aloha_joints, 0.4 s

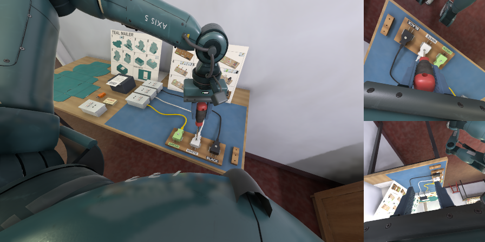R joints 78 71 -60 81 124 -97 107, 456 -359 246, 1 66 -75, -100 0 -1, 44. L joints 127 27 -119 113 -62 69 94, 386 83 191, 0 -1 -100, -37 93 -1, 33. Torso joints 356. Base. Head 23 49. Camera 101 30 482, 61 26 -75, 39 -92 0
[2.209, 0.466, -2.071, 1.968, -1.086, 1.208, 1.644, 0.30, 1.356, 1.238, -1.054, 1.409, 2.171, -1.697, 1.860, 0.40, 0.356, 0.000, 0.000, 0.000, 0.399, 0.849]

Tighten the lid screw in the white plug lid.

[2.309, 0.403, -2.200, 1.970, -0.998, 1.093, 2.367, 0.00, 1.355, 1.238, -1.054, 1.409, 2.171, -1.697, 1.860, 0.40, 0.357, 0.000, 0.000, 0.000, 0.397, 0.849]
